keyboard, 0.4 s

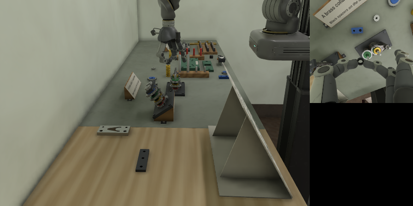R 58 382 1452, -1 100 0, 63 1 77, 13, tips 0 -21 158, 30 101 174, 0 15 160, -30 95 176. Base. Camera 552, -1 38 92, 100 3 0

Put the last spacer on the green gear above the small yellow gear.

> d30 f20 w8 e8 x13 index 0 -2 1
